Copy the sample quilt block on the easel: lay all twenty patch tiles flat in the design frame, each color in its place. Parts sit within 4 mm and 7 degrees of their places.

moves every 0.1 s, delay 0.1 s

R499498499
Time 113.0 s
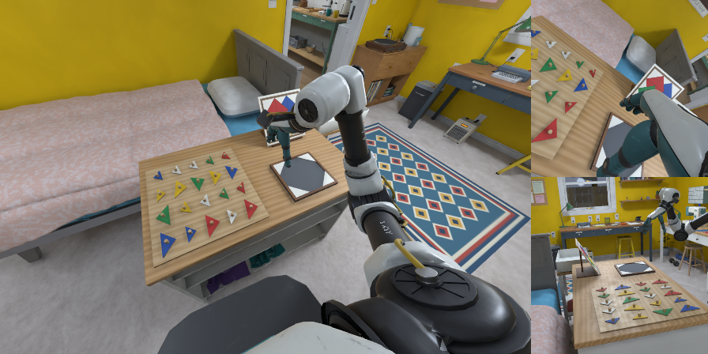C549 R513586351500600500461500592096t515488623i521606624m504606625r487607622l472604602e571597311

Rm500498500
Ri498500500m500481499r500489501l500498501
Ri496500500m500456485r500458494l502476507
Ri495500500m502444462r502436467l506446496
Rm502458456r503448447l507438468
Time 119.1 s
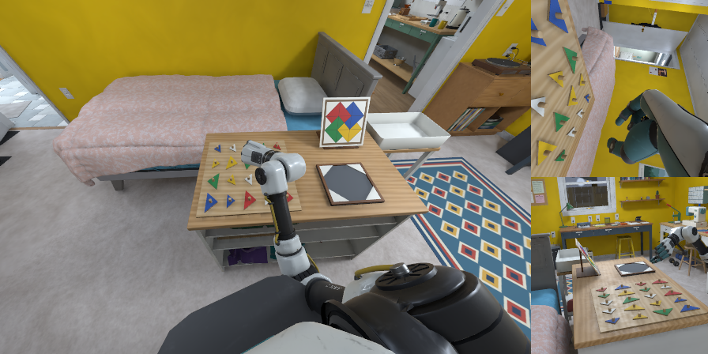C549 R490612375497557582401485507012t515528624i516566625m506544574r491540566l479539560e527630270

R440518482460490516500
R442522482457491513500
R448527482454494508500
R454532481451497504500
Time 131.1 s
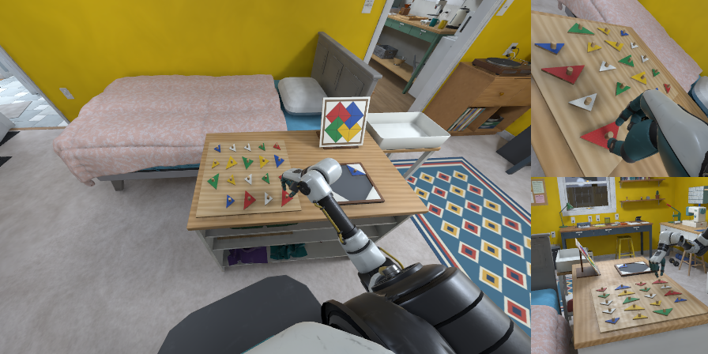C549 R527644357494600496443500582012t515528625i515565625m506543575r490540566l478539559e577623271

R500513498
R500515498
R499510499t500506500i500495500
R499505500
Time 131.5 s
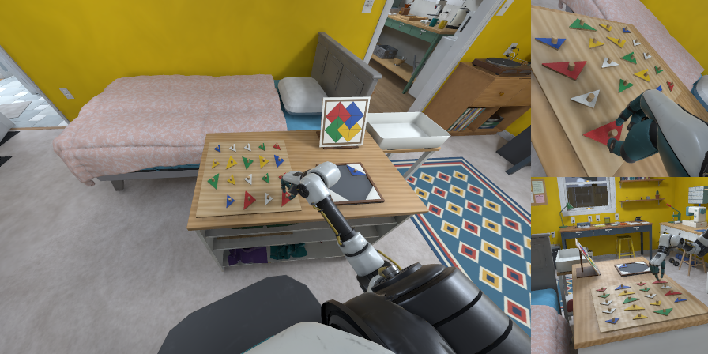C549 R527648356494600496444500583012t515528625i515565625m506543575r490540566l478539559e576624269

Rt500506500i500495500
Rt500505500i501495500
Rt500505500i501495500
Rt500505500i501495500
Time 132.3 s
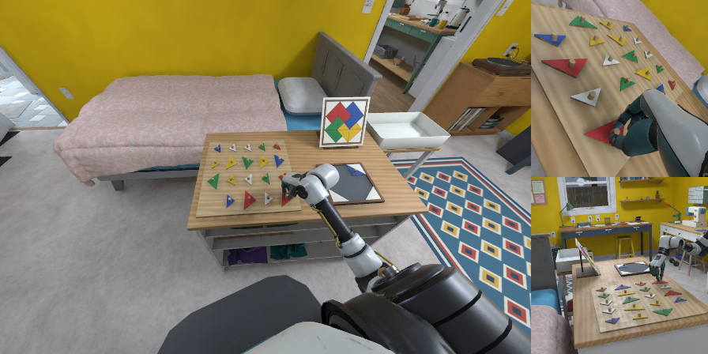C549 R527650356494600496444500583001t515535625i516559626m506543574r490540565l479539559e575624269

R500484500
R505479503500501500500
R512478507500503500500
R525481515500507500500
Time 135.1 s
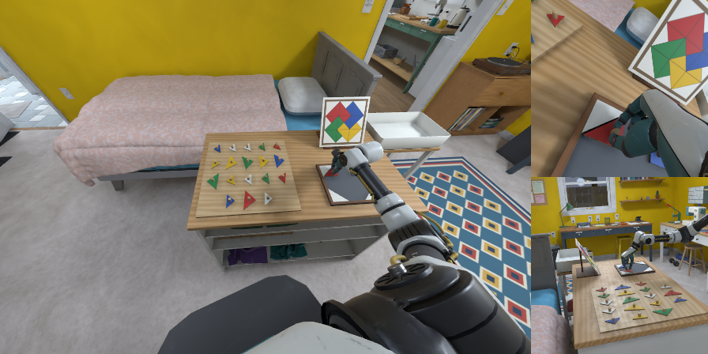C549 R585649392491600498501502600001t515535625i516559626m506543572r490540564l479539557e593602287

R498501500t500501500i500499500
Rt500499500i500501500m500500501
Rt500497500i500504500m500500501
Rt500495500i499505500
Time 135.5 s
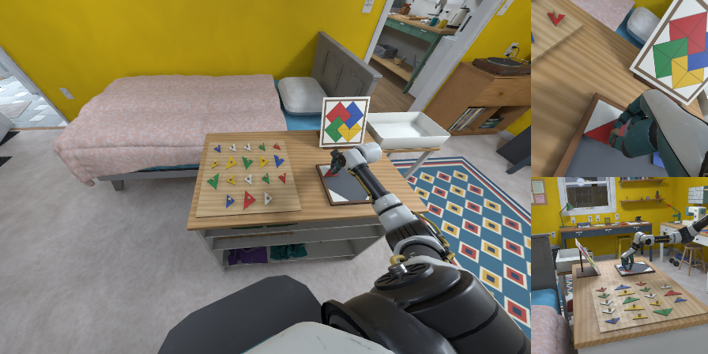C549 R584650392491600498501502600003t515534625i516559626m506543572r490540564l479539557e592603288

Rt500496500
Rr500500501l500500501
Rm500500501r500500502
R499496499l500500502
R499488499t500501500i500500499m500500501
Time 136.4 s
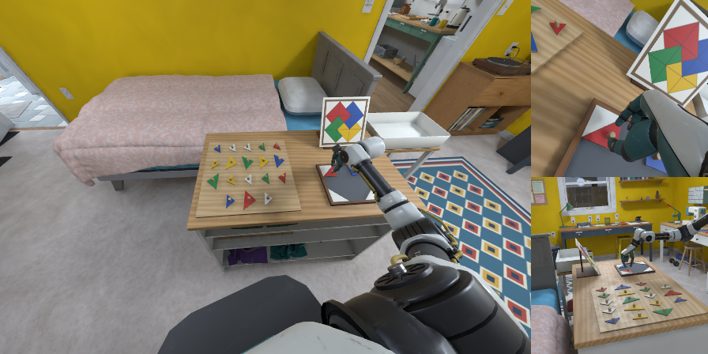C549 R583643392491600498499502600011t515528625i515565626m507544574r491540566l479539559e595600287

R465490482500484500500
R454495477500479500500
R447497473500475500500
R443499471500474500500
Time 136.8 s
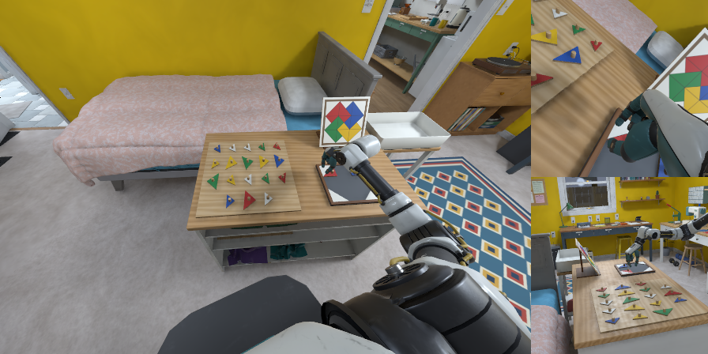C549 R568640384492600497476501597012t515528625i515565626m507544574r491540566l479539559e598599285

R442499471501474500500
R442498472501474500500
R442498472500473501500
R442498472500473501500
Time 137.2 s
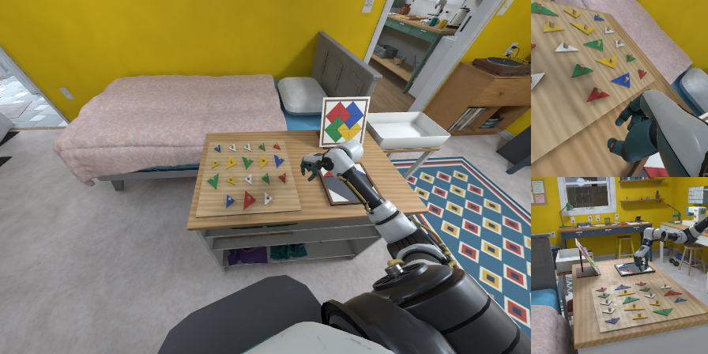C549 R546640373495600495443501582012t515528625i515565626m507544574r491540566l479539559e593606283

R442498472500474500500
R442498472500474500500
R443498472500474500500
R450498475500477501500
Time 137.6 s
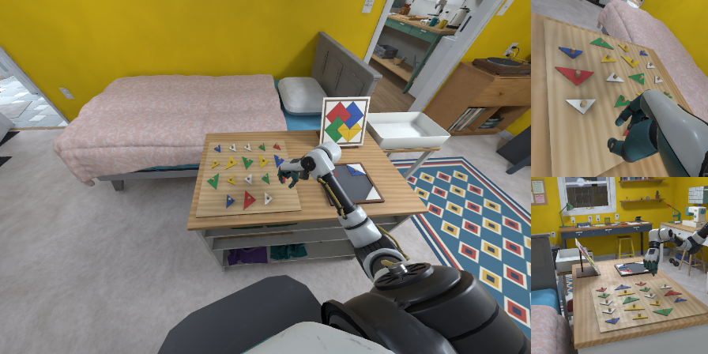C549 R523640362496600494417500556012t515528625i515565626m507544574r491540566l479539559e576618284

R459499479500481500500
R473506485500487500500
R483512491500492500500
R493511495
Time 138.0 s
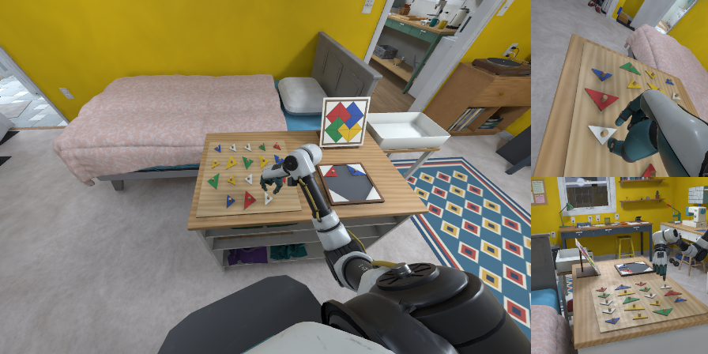C549 R509642355498600494406500535012t515528625i515565626m507544574r491540566l479539559e558624284

hold
hold
hold
R500506499
R500513499
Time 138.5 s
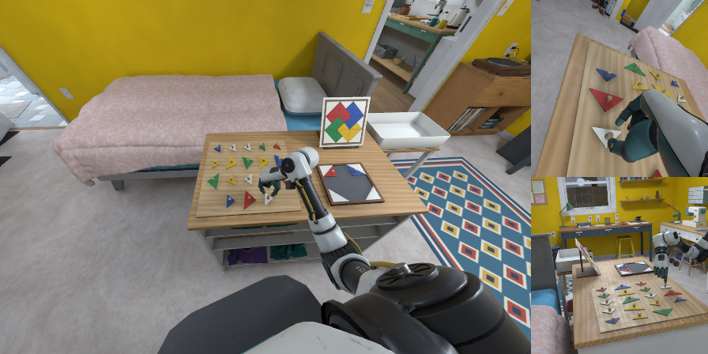C549 R508644355498600493406500533012t515528625i515565626m507544574r491540566l479539559e555626283

R500515498
R499510499t500507500i500495500
hold
Ri500494500
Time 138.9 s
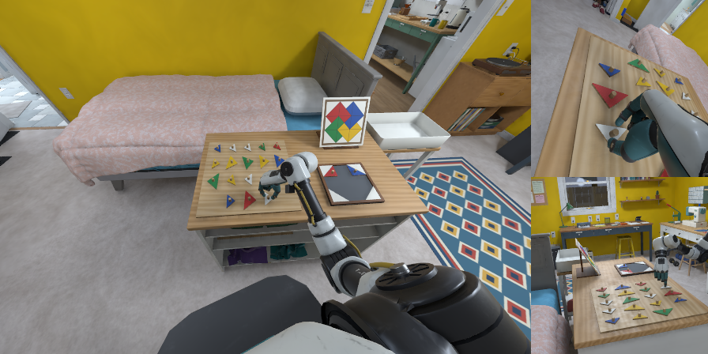C549 R508650355498600493406500533010t515529625i515565626m507544574r491540566l479539559e555626281

R500499499t500506500i500494500
Rt500505500i501494500
Rt500502499i500498499
R499497499t501502498i501497498m500500499r500500499l500500499
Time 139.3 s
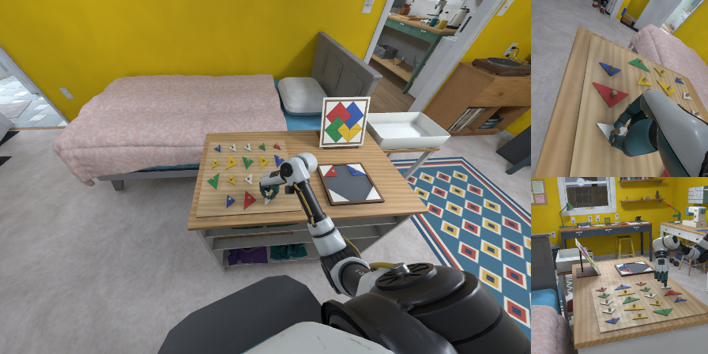C549 R508650355498600493406500533001t515535625i516559626m507544574r491540566l479539559e555627281

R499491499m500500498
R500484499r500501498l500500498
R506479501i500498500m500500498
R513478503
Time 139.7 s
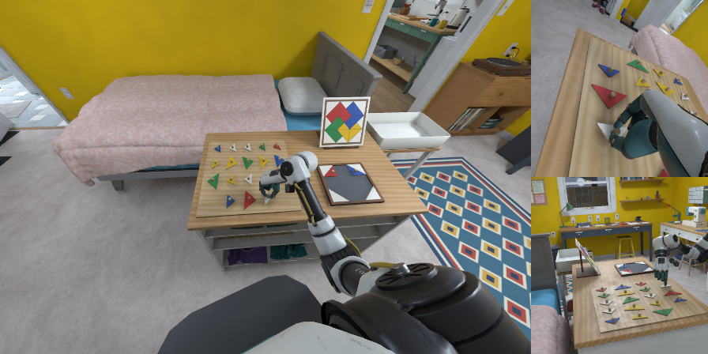C549 R508648355498600493406500534001t515535624i516558625m507544573r491540565l479539558e555626281

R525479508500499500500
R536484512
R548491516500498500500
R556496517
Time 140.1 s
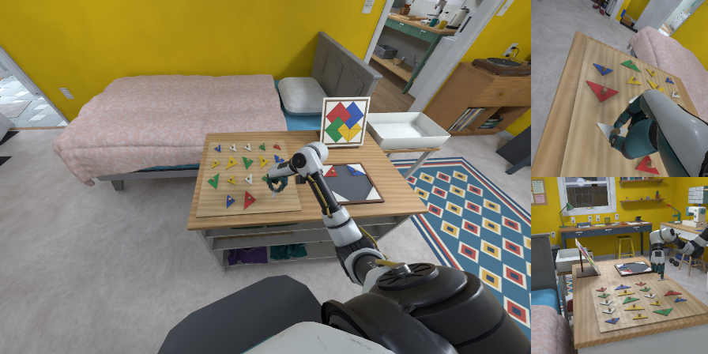C549 R517640358498600493405500533001t515535624i516559626m507544572r491541564l479539557e568620286

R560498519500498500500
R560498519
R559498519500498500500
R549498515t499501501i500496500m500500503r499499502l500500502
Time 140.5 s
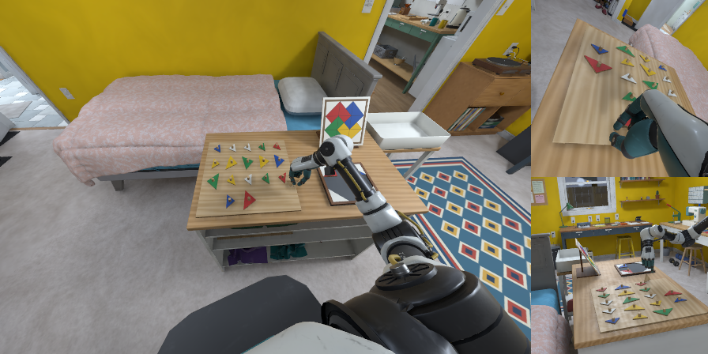C549 R540640365498600493405500530000t516537623i516557625m507544572r491541564l479539557e588606289

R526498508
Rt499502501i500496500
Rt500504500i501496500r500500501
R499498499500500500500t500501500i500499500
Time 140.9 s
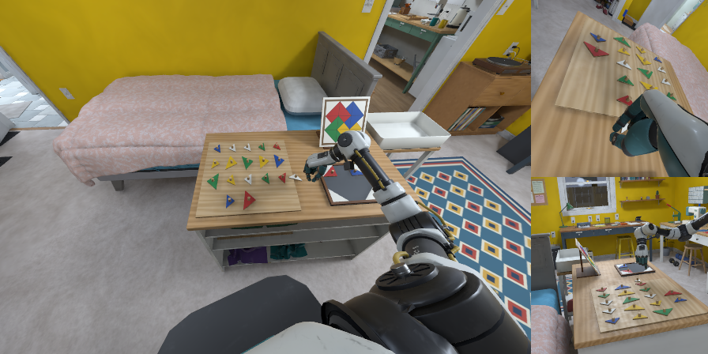C549 R553640369498600493404500529000t515538624i516553625m507544574r490540565l478539559e593599291

R498499502500501501500t500489500i498514500
R495501506500502503500i498515500
R489501514501503505500
R483500523502504508500i500505499
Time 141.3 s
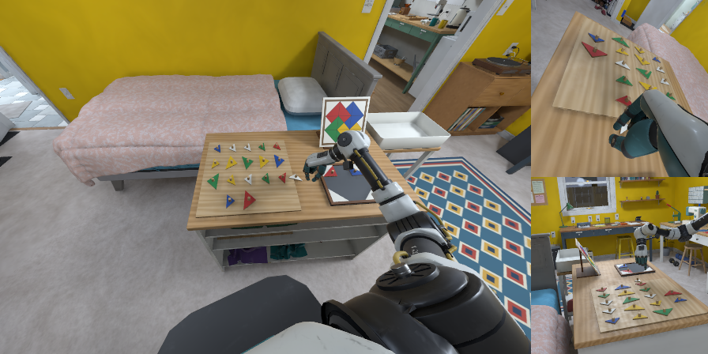C549 R552640371496600493405498530006t515532625i515561626m507544574r490540566l478539559e592600292

R478500528502506510500
R478502528502506510500
R483506522502505508500
R489512514502503505500
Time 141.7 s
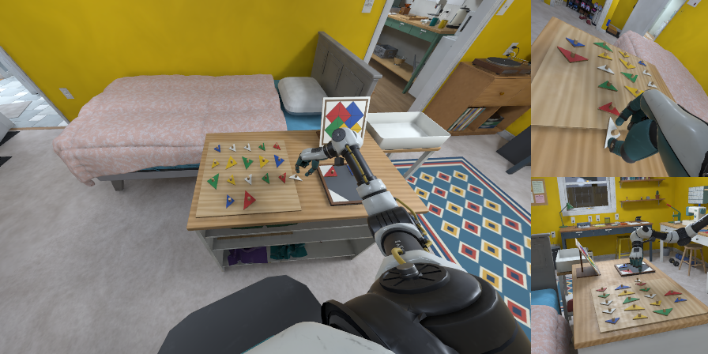C549 R544641381483599495408486536012t515528625i515566625m507544575r490540566l478539559e582603298

R495511506502502502500
R498505501501501501500
hold
hold
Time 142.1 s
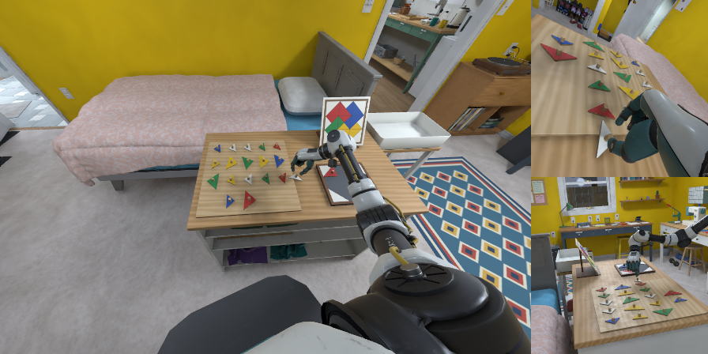C549 R541645385478598498410481539012t515528625i515566625m507544575r490540566l478539559e577605300

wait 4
R500498498
hold
hold
R500504499
R500511498
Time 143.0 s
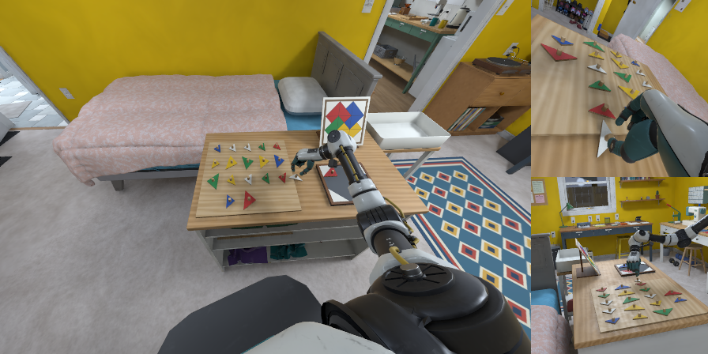C549 R541645385478598498410481539012t515528625i515566625m507544575r490540566l478539559e577605300

R500513498
R500509498t500506500i500496500
R499504499
Ri500496500
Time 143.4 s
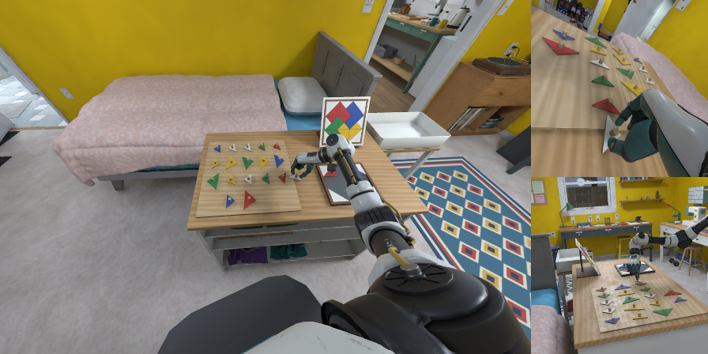C549 R542650385478598498410481539009t515530625i515564625m507544574r490540566l478539559e576606300

Rt500505500i500496500
Rt500505500i500496500
Rt500505500i500496500
Rt500501500i500498500
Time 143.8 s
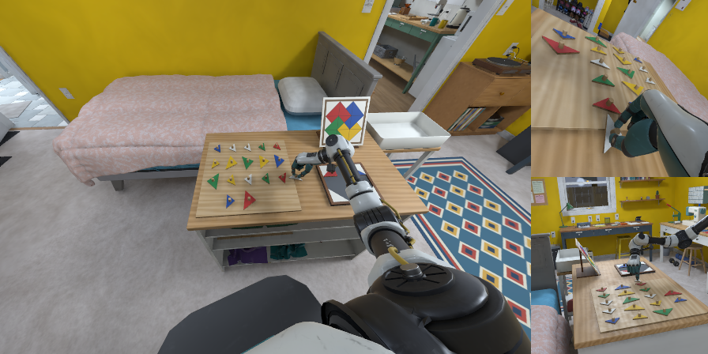C549 R541651385478598498410481539002t515536625i516560626m507544574r490540566l478539559e576606300

Rt500502499i500498499m500500499r500500499l501500499
R500497499m500500498r500500498
R500491499t501505499i501496499m500500497l500500498
R500484499501501499500
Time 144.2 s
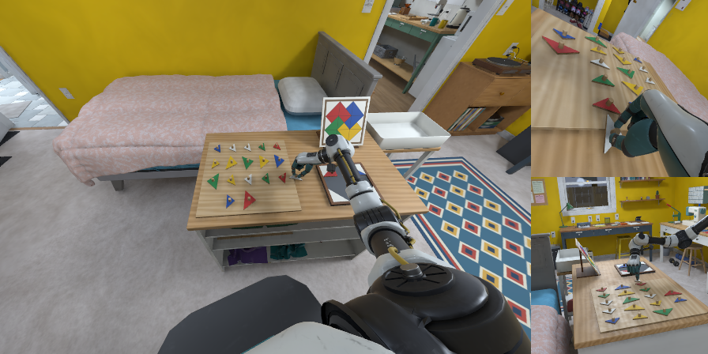C549 R542650385478598498410481539001t515536625i516560625m507544573r490540565l479539559e576606300

R502479498501504499500
R505478497500509498500
R511479497500518497500
R515483497500525496500
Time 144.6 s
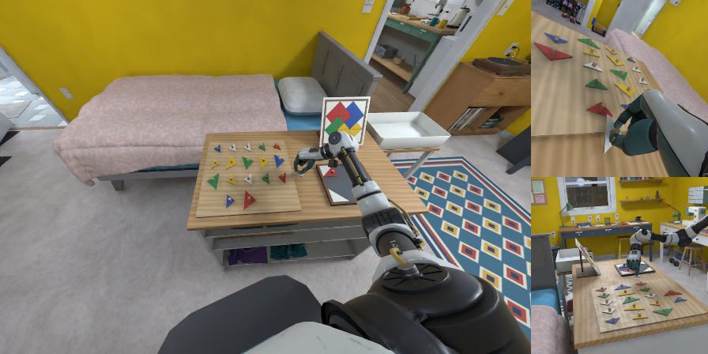C549 R543643385480598500413483546000t515537625i516560626m507544572r490540564l478539557e580605298

R520489497500532495500
R523494498500536495500
R528496499498539494500
R532497498497541494500
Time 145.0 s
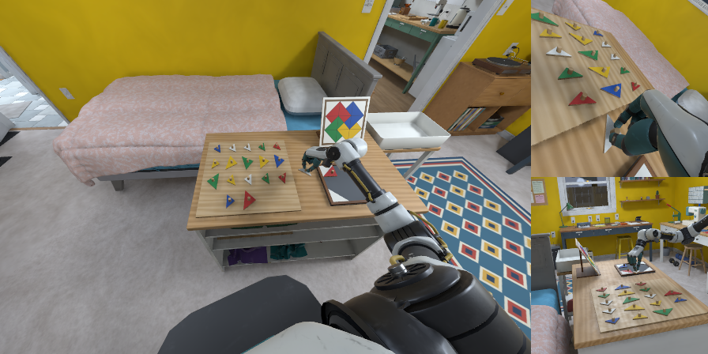C549 R552639385489599507441488580000t515537625i516560626m507544572r490540564l478539557e591604287

R539498494496543495500
R543500489495542496500
R543501485495537497500
R537503484495531498500
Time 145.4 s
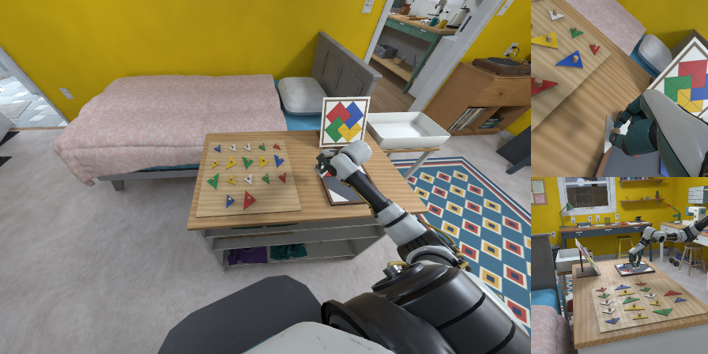C549 R568639382498600504493496600000t515537625i516560626m507544572r490540564l478539557e597603281

R527509486496522498500
R516513491498514499500
R507511495
R502504498
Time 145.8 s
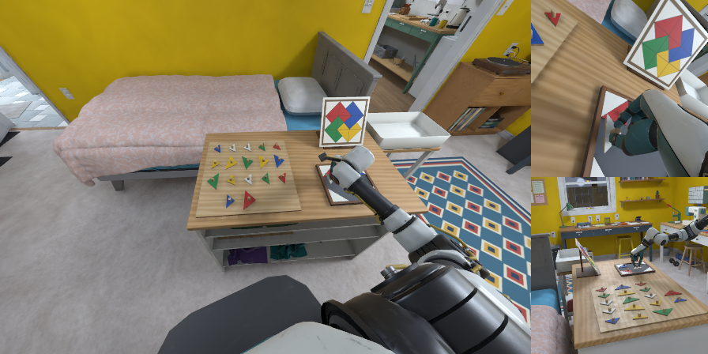C549 R577644378500600501520500598000t515537625i516560626m507544572r490540564l478539557e600601277

R500499499499500499500
hold
hold
hold
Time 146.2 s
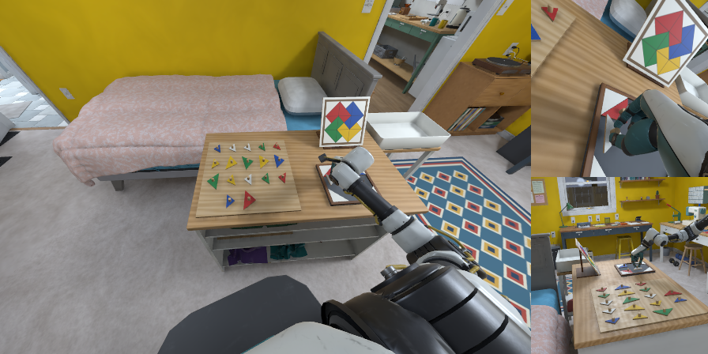C549 R578644377500600500520500598000t515537625i516560626m507544572r490540564l478539557e600602277

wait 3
R498499500
hold
hold
R500498499
hold
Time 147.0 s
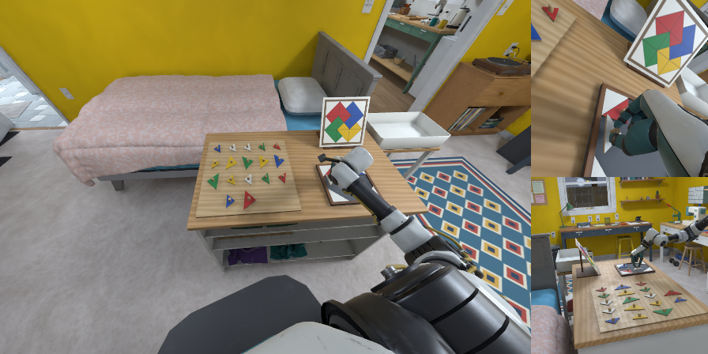C549 R578644378500600500520500598000t515537625i516560626m507544572r490540564l478539557e599603277

R499501499500502501500
R498506499500506502500
R498509499499506503500
R499508500
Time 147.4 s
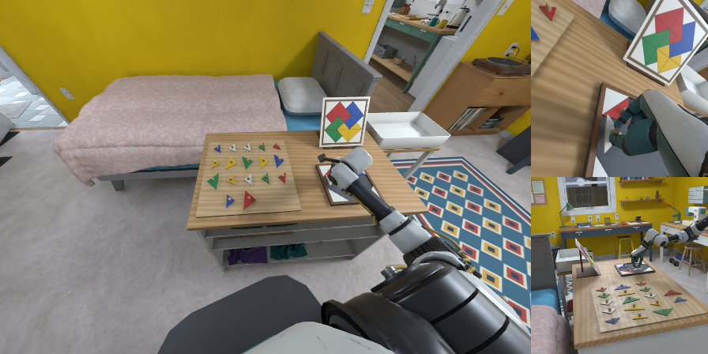C549 R577646378499600499524501597000t515537625i516560626m507544572r490540564l478539557e598604277

R500505500500501500500
R499503499
R498503499
R498503499
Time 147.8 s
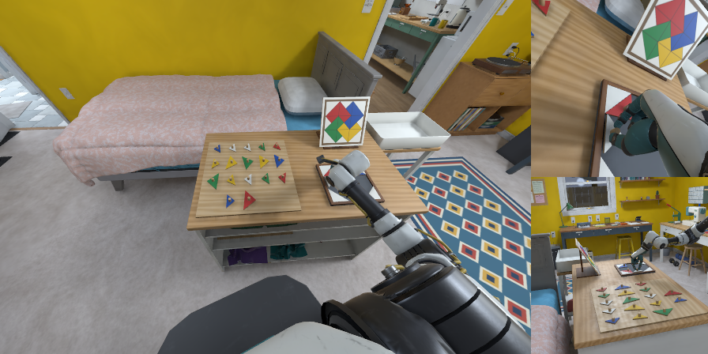C549 R577649378498600499527502596000t515537625i516560626m507544572r490540564l478539557e596607276

R498502499t500502500i500498500
Rt500501500i500499500
Rt500498500i500502500
Rt500496500i500504500
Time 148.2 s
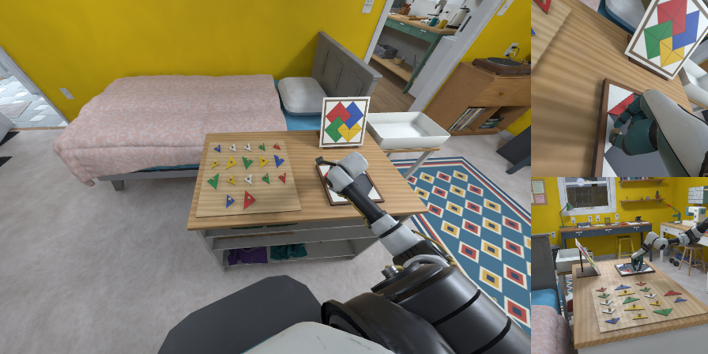C549 R577650378498600499527502596001t515536625i516560626m507544571r490540564l478539557e595608276

Rt500493499i499506499m500500501r500500501l500500501
Rt500495499i499504499m500500502
Ri499500500r500500502l501500502
hold
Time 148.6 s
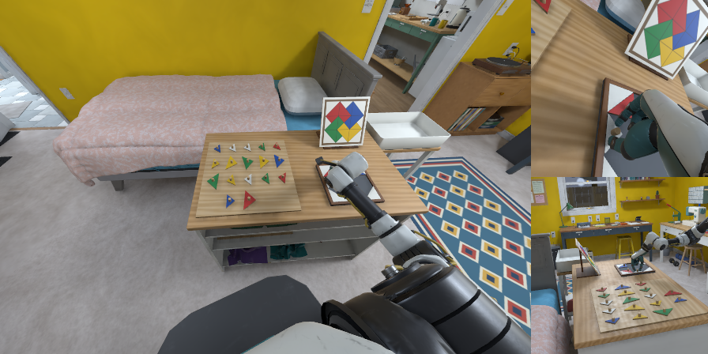C549 R577650377498600499527502596009t515531625i515565625m507544572r490540565l478539558e594608276

R499493499m499500501
R499484499t500501500
R496476499500499501500t500498500i500502499
R490475497500496502500
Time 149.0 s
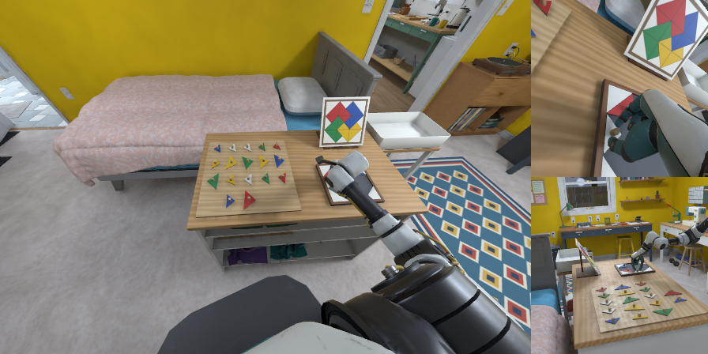C549 R577648377498600499527502596009t515530624i515563626m506544574r490540566l479539559e596607277

R478480494501491503500i500502500
R465488490501486505500
R451494487501481507500
R440498485500476509500
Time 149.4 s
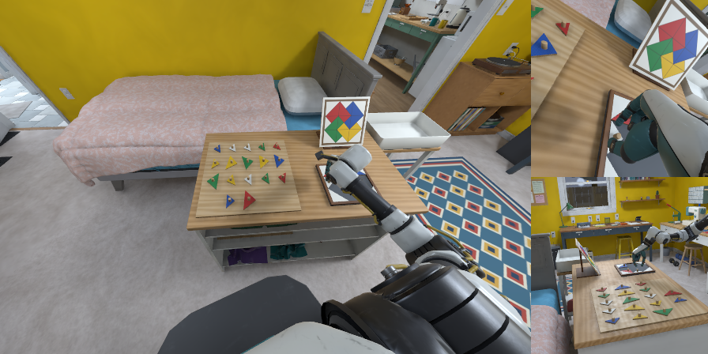C549 R569641376494600500516501599012t515528624i515565625m506544574r490540566l479539559e599602277

R433499484500473511500
R431499484499472511500
R431498484498472511500
R430498484497472511500
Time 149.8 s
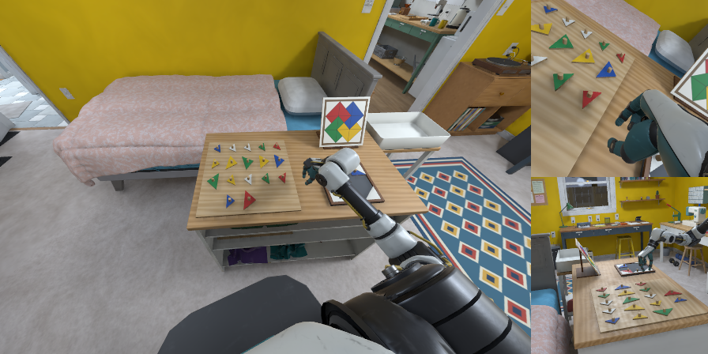C549 R544641370482598495481501598012t515528624i515565626m506544574r490540566l479539559e591611277

R430498485496472511500
R430499485495473510500
R430499485494473509500
R429499484493472508500
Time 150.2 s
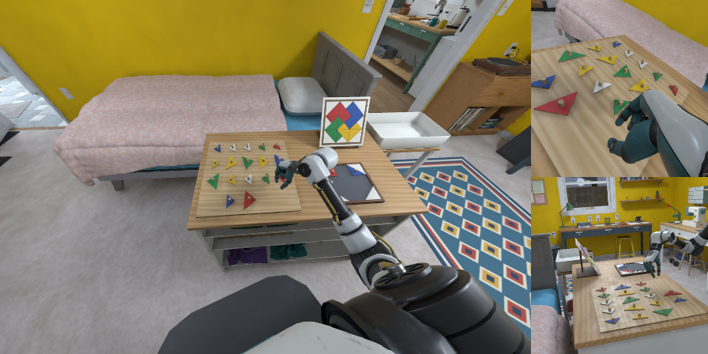C549 R516641363472594481446501584012t515528624i515565626m506544574r490540566l479539559e570621282

R429498485493472508500
R429498485492472507500
R435499486492474506500
R444499487493478504500
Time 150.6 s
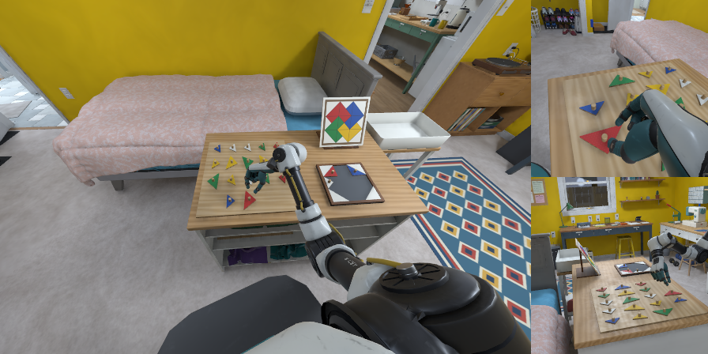C549 R488641357473588461418501557012t515528624i515565626m506544574r490540566l479539559e542623290

R458502490495484503500
R473509493497490502500
R485511495498495501500
R494507497
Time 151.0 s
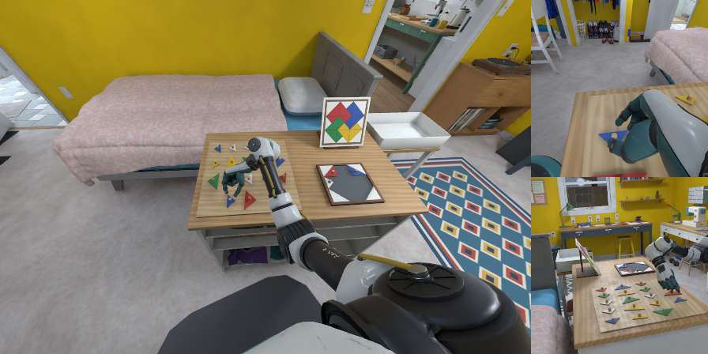C549 R470642352481583448406500535012t515528624i515565626m506544574r490540566l479539559e525617296

hold
R500499499501500500500
R500498499
hold
R500499499
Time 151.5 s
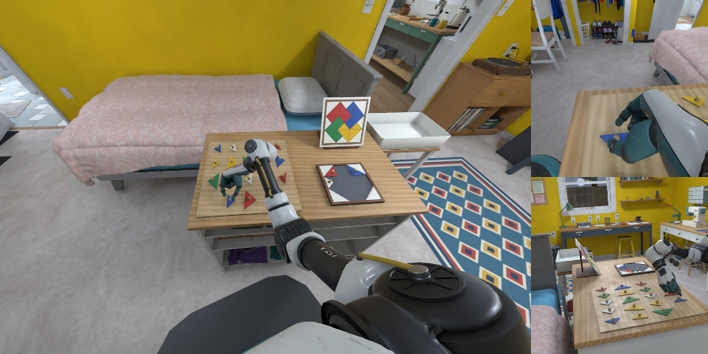C549 R469644352481583447406500533012t515528624i515565626m506544574r490540566l479539559e523617296

R501506500
R501512500
R501513499
R500510499t500505500i500494500
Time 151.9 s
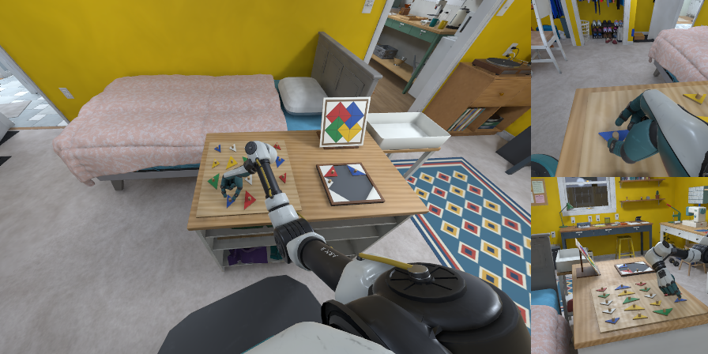C549 R469648352481583447406500533012t515528624i515565626m506544574r490540566l479539559e523617296

R500505499
Rt500505500i500494500
Rt500504500i501494500
Rt500504500i501494500
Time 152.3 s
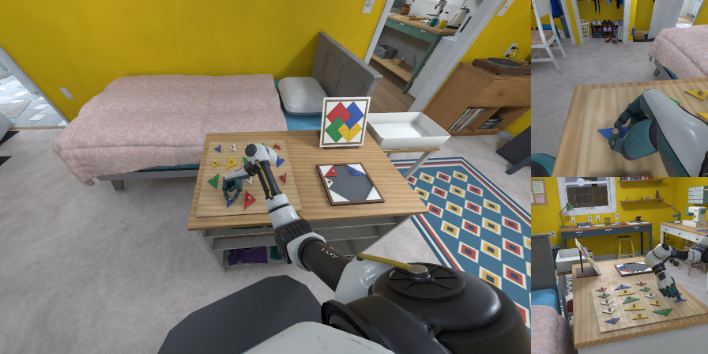C549 R469650352481583447406500533004t515533624i516559626m506544574r490540566l479539559e524617295

Rt500504500i501493500
Rt500502499i500497498m500500499r500500499l500500499
Ri500497498m500500498
R499498498r500501498l500500498
